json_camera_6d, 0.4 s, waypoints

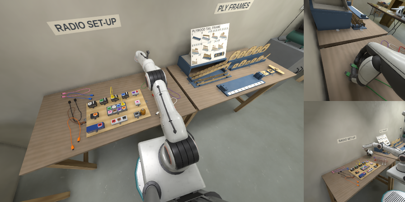R 52 -262 1071, 9 27 96, 90 39 -19, 7, tips 25 47 154, 25 88 157, 9 62 105, -14 57 94, -30 55 85. Base. Camera 715, 0 -58 -81
{"arm": {"position": [0.052, -0.262, 1.071], "rotation": [0.426, -0.880, 0.211, 0.901, 0.390, -0.192], "gripper": 0.007, "thumb": [0.025, 0.047, 0.154], "index": [0.025, 0.088, 0.157], "middle": [0.009, 0.062, 0.105], "ring": [-0.014, 0.057, 0.094], "little": [-0.030, 0.055, 0.085]}, "base": [0.000, 0.000, 0.000]}

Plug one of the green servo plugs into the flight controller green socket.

{"arm": {"position": [0.052, -0.259, 1.075], "rotation": [0.425, -0.880, 0.214, 0.901, 0.388, -0.195], "gripper": 0.001, "thumb": [0.024, 0.051, 0.155], "index": [0.025, 0.084, 0.157], "middle": [0.008, 0.062, 0.106], "ring": [-0.014, 0.057, 0.094], "little": [-0.030, 0.055, 0.085]}, "base": [0.000, 0.000, 0.000]}
